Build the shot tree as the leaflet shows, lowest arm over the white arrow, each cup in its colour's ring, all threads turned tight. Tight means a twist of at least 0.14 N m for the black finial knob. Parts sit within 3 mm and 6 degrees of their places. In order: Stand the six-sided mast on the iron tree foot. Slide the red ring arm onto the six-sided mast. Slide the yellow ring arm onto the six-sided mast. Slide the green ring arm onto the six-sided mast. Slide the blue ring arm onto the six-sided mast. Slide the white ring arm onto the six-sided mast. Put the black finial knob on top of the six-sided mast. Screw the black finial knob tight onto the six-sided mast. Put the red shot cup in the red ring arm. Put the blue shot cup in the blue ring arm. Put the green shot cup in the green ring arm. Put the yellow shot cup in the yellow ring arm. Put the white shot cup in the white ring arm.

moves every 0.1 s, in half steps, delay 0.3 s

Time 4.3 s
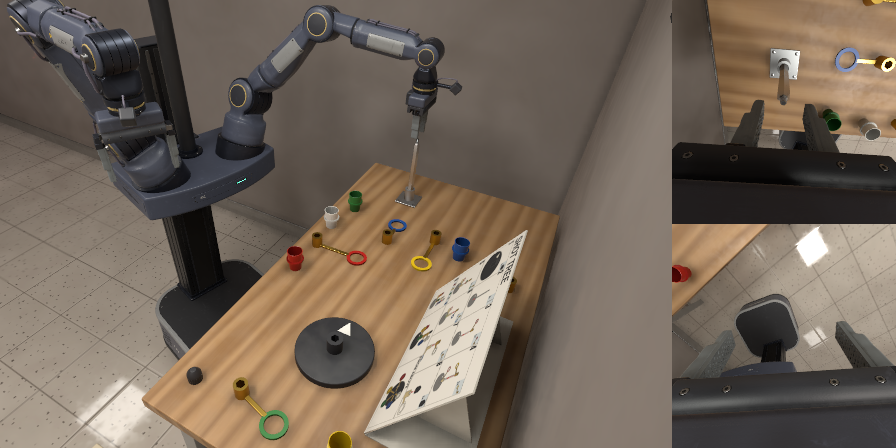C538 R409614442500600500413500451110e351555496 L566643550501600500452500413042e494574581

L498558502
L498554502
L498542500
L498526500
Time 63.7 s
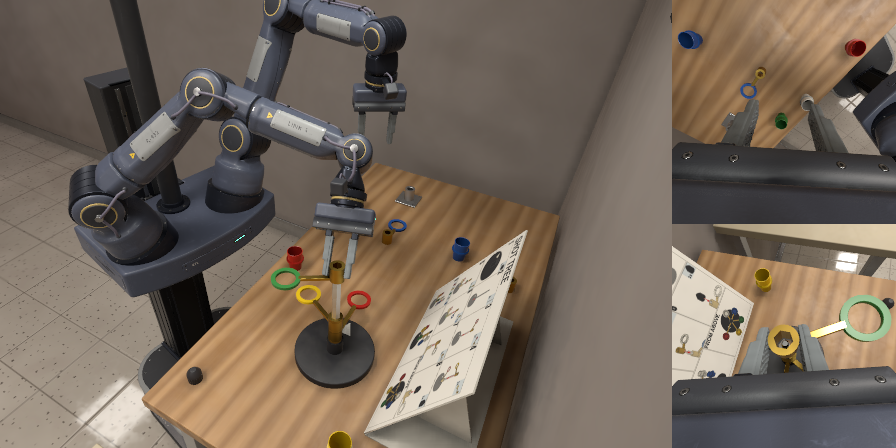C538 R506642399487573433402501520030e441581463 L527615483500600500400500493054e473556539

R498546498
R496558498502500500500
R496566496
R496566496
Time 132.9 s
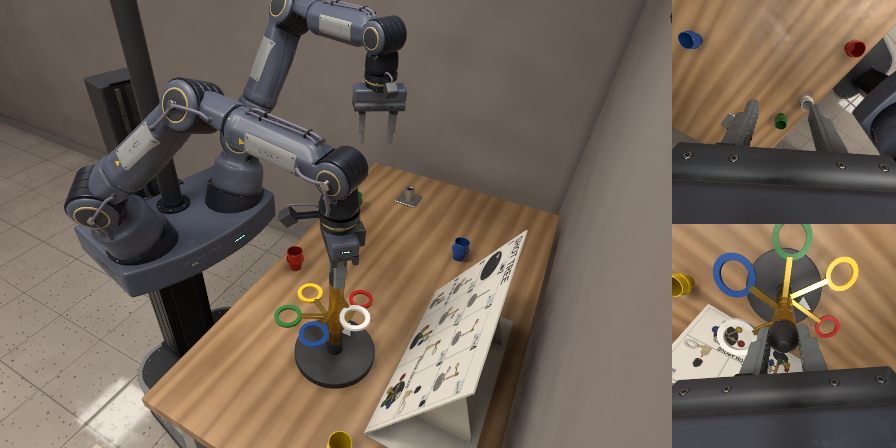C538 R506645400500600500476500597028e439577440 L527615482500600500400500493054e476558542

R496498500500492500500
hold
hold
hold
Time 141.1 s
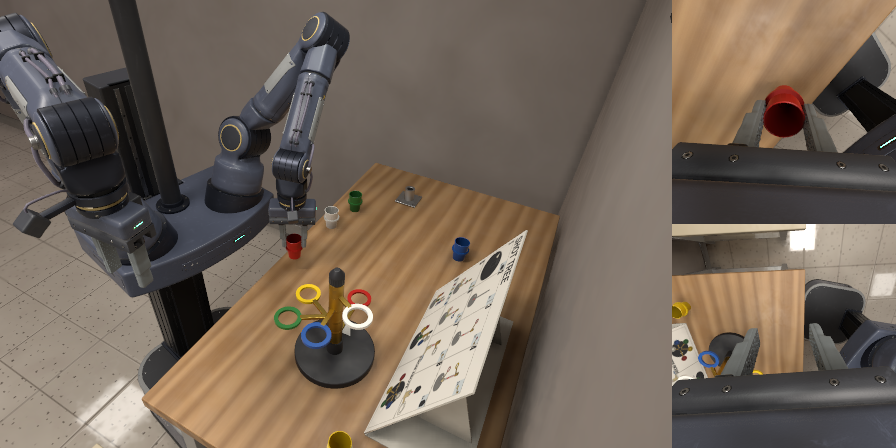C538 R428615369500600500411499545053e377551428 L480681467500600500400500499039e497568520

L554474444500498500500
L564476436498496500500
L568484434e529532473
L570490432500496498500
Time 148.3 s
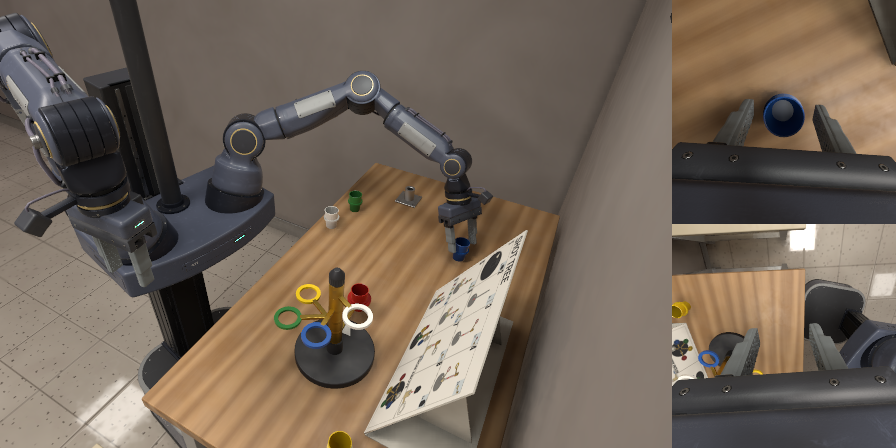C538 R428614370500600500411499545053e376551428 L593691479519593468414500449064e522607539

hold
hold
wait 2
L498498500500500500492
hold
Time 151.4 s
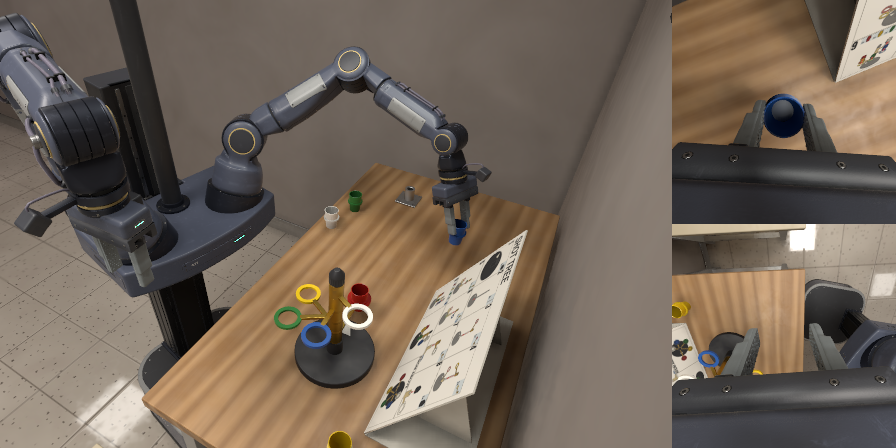C538 R428614370500600500411499545053e376551428 L581665467522593470419500442038e513588535

L428446444500490500500e471464479
L418464444500490500500
L410480445500488502500
L404492445500488502500
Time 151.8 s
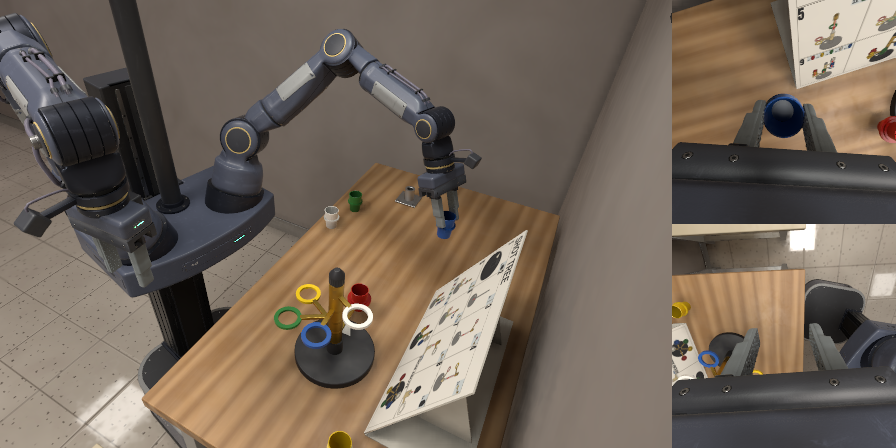C538 R428614370500600500411499545053e376551428 L568651454525593472424500435038e506578530

L400496443500490500500
L402498447500490500500
L402498445500490500500
L404498447500488500500e485488460
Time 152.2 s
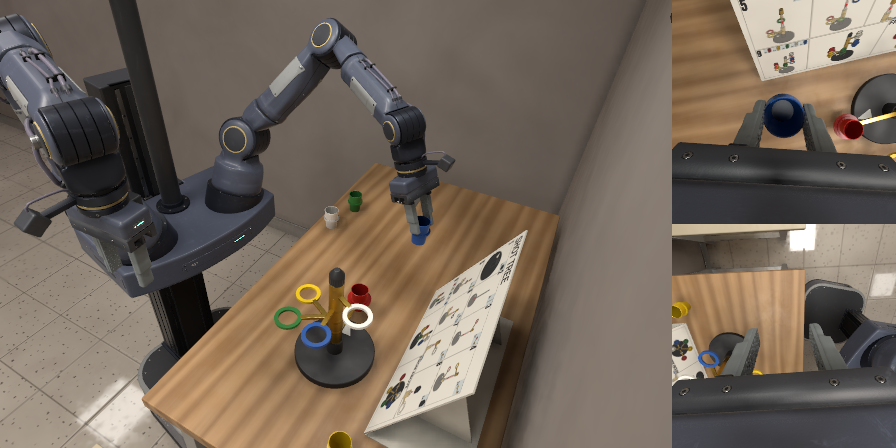C538 R428614370500600500411499545053e376551428 L550649442526593474429500429038e500571524

L400498445500488500500
L400498445500488500500
L398500445500490502500
L400498445500490500500
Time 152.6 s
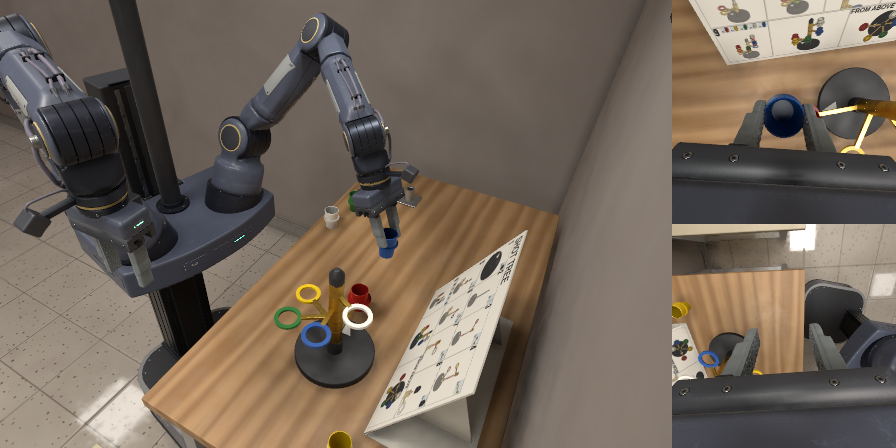C538 R428614370500600500411499545053e376551428 L530648431528593476435500424038e496568516

L400498447500488500500
L402498447500488500500
L402498445500488500500e476508433
L418498440498490500500e480516431
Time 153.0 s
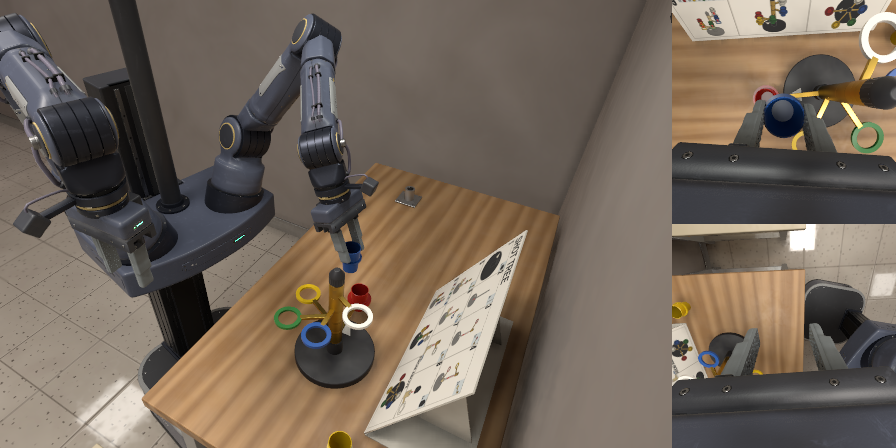C538 R428615369500600500411499545053e376551428 L510648419530593479442500419038e491566505

L438500434498490500500
L470500421500490500500
L497498412500488500500
L519498409498490500500
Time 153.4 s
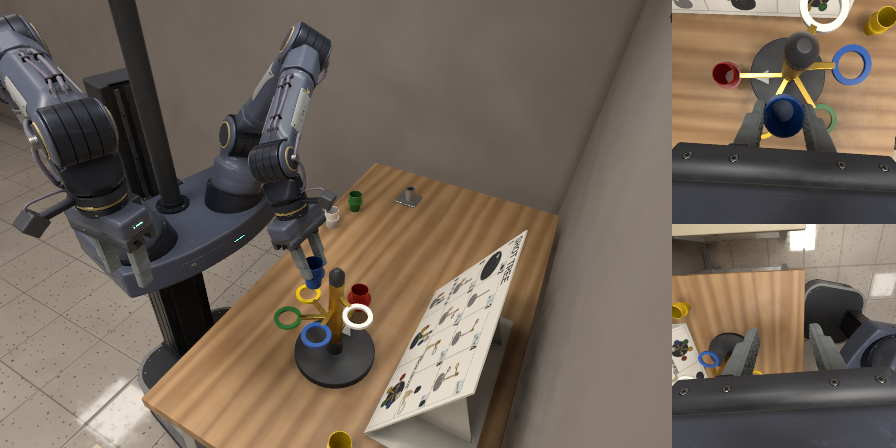C538 R428615369500600500411500545053e376551428 L493648406532593481448500414038e486569490

L528498415498490500500
L526500431
L517498455498496498500
L511498480
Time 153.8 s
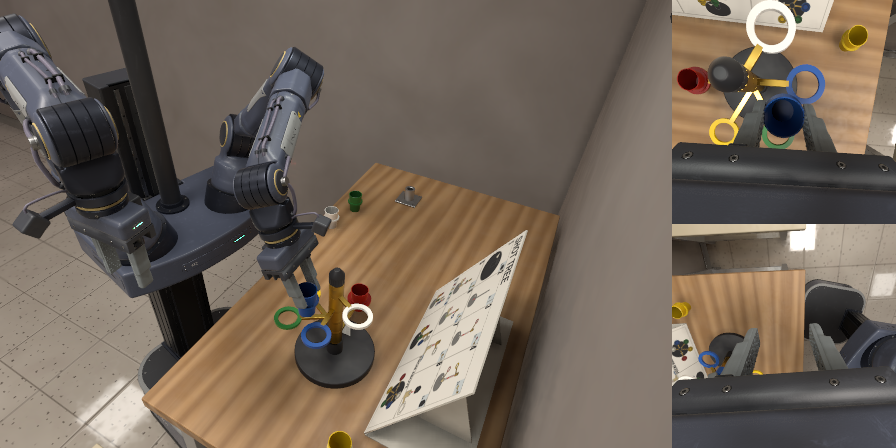C538 R428615369500600500411500545053e376551428 L495649387532593484455500410038e483579473

L504496494
L500498502500500500500
hold
hold
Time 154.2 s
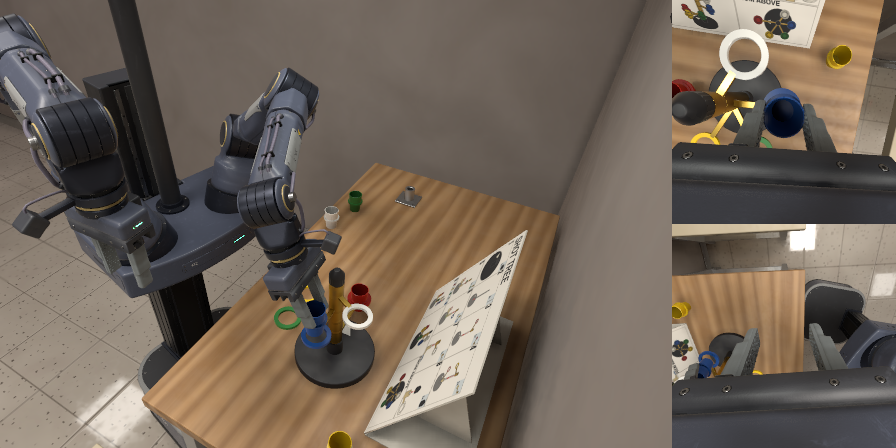C538 R428615369500600500411500545053e376551428 L498648380533593484457500410038e481583467

hold
hold
L502498504
L502498506
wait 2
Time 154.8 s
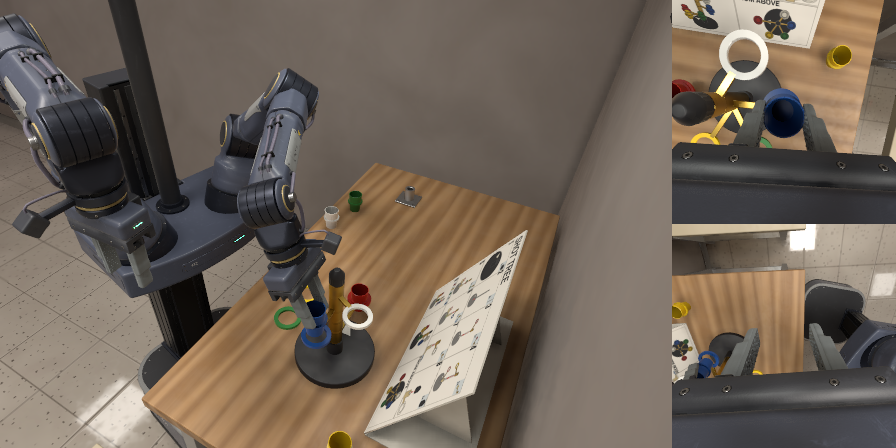C538 R428615369500600500411500545053e376551428 L498649380533593484457500410038e481583467

L500498502
hold
L500502502
L500510502
L500520502
L500528504
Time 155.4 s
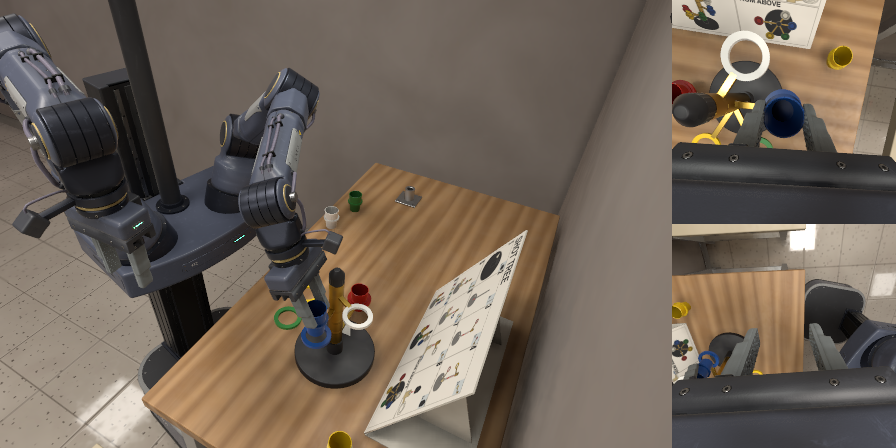C538 R428615369500600500411500545053e376551428 L498649381533593484457500410038e481583467

L500532504
L500534504
L500528504e510514494
L500518504
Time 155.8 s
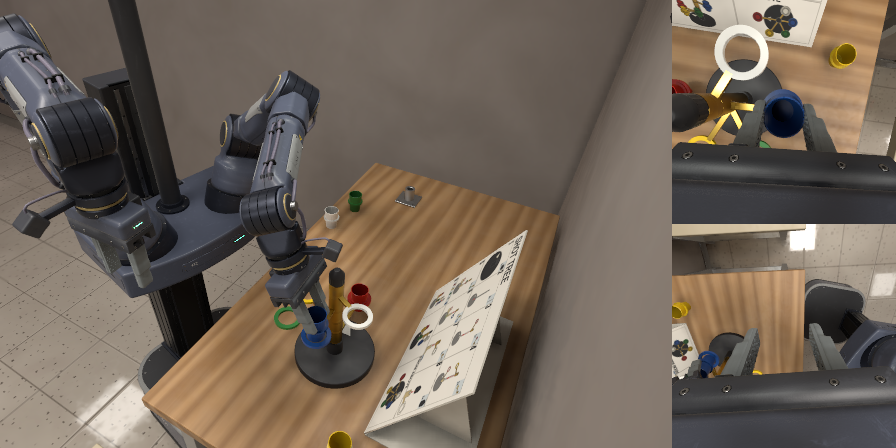C538 R428615369500600500411500545053e376551428 L498654381533593484457500410038e482584467

L500510504
hold
L500500502
hold
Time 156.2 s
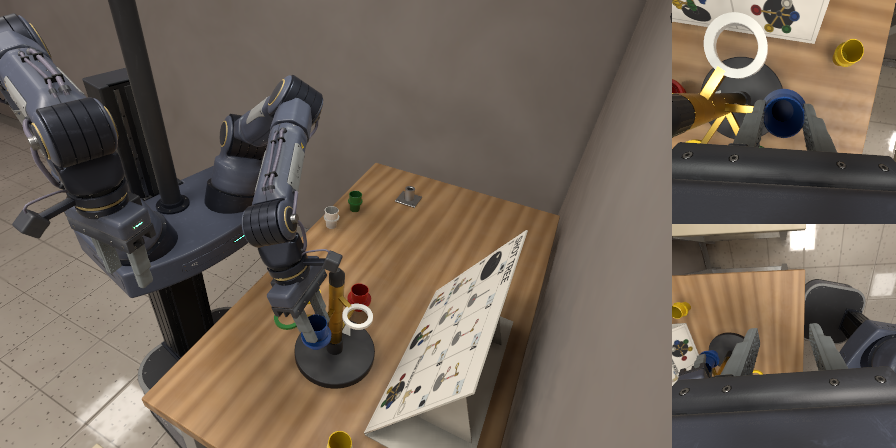C538 R428615369500600500411499545053e376551428 L498659381533593484457500410038e483586466

hold
L500498502500500500526
hold
hold
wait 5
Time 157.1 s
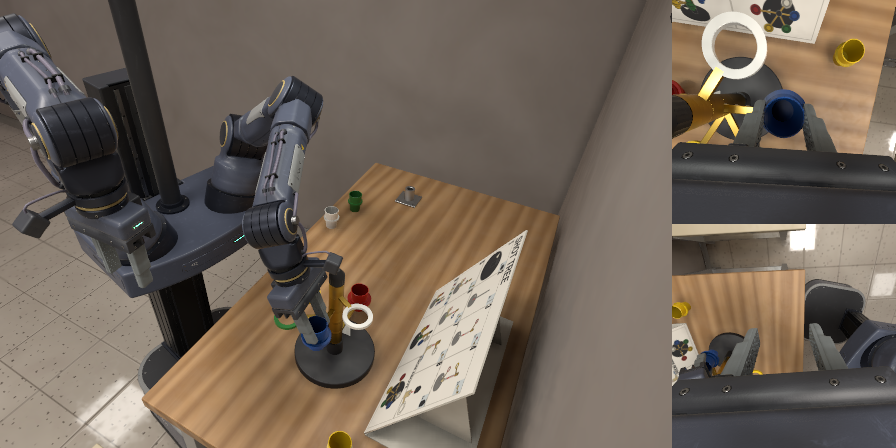C538 R428615369500600500411500545053e376551428 L498659381533593484457500410038e483586466

hold
hold
L496492504
L492482506
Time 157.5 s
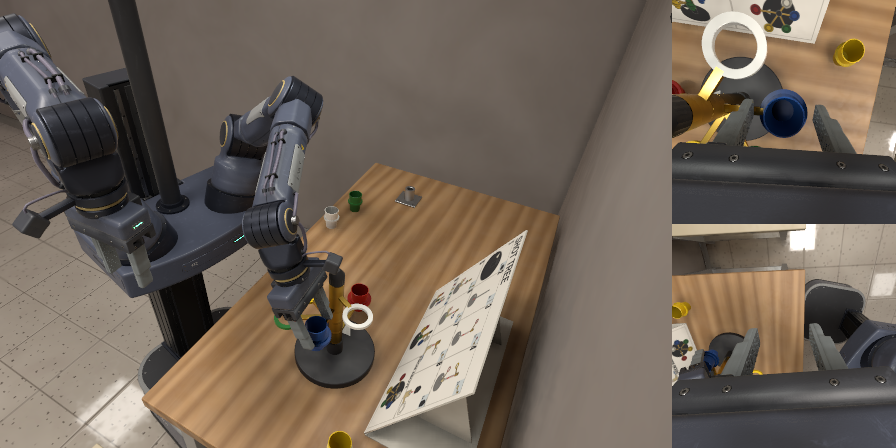C538 R428615369500600500411500545053e376551428 L498659381533593484457500410064e483586466

L486470512
L483460525500498500500
L475460545500496502500
L468468569502494504500
L467482591502494506500
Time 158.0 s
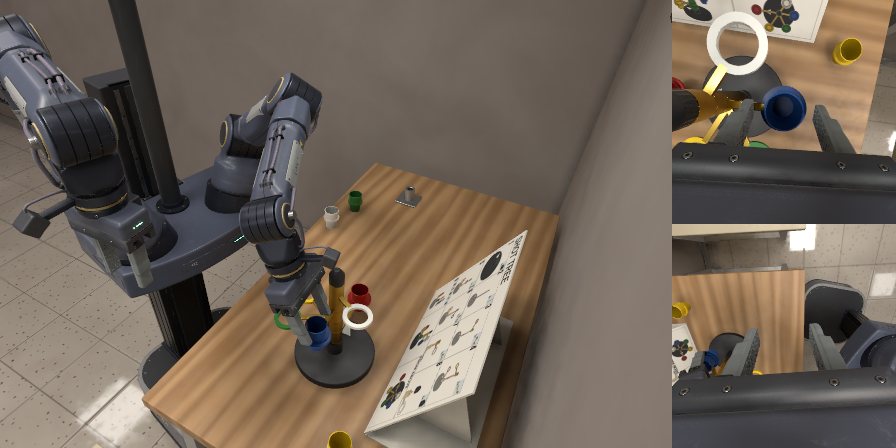C538 R428615369500600500411499545053e376551428 L496655382533593484457500410064e482583468

L469492603502492506500e514452572
L477498613502490508500
L491500612504490508500
L509500614504490508500
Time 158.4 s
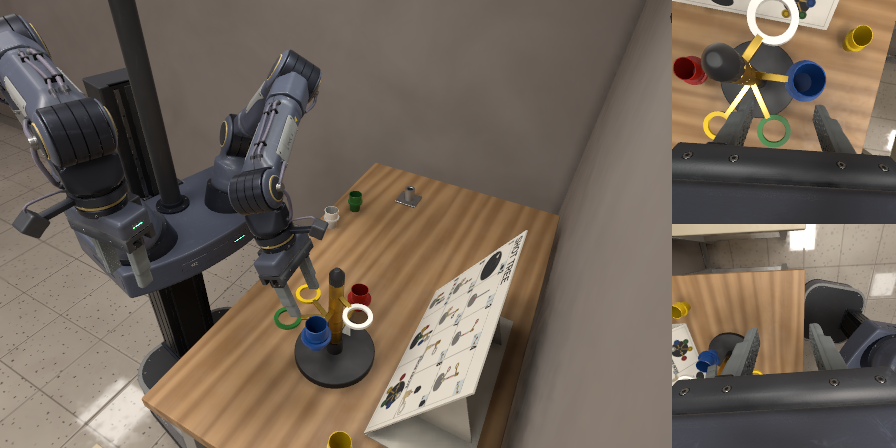C538 R428615369500600501411499545053e376551428 L489650399531594487462500408064e483572481

L525500613504492508500
L535498615504490508500
L539498613504490508500
L537500613502490508500
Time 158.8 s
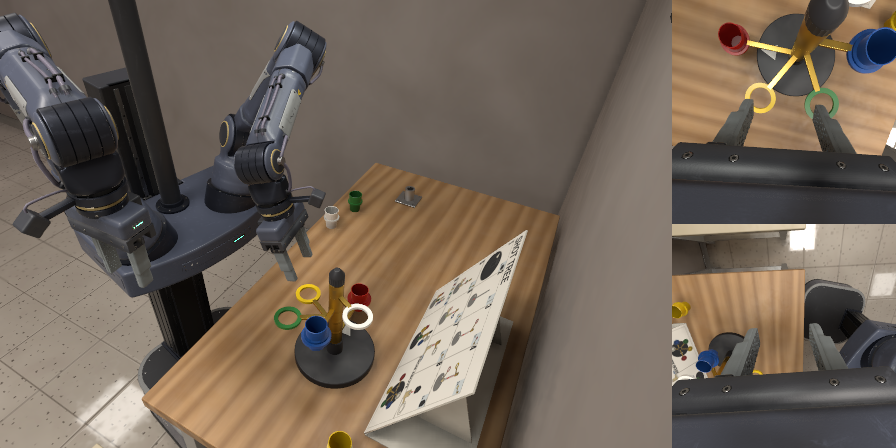C538 R428615369500600501411499545053e377551428 L489650419528596490467500406064e485564499

L537500613502492508500
L537498611502492508500
L537498611504490508500
L537500613504490508500
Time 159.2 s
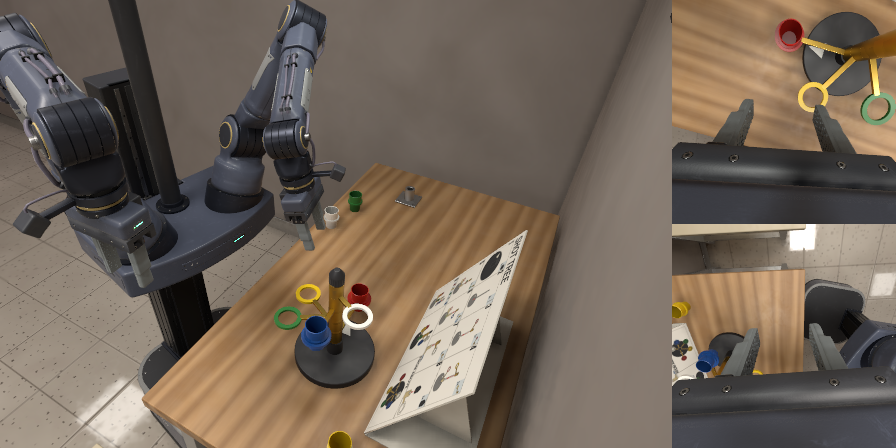C538 R428615370500600500411499545053e377551428 L497650445522597493474499404064e483559519

L535500609502492506500
L537498611502492506500
L537498611502490508500
L537502611502490508500
